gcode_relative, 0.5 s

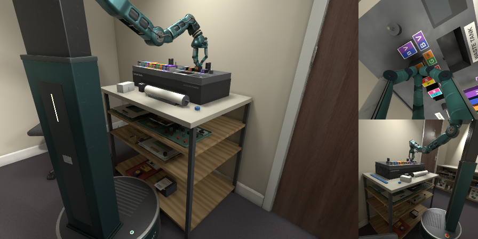R 583 -276 979, 0 -1 -100, -15 99 -1, 5, tips 0 -11 153, 10 5 152, -9 5 152. Base. Camera -582 -636 1107, 85 35 -38, 39 -92 2

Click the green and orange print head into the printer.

G91 G1 X-0.3 Y0.6 Z-17.5 A0.3 B-0.2 C0.0 S6.7
M100 (middle) -1.4 0.1 0.3
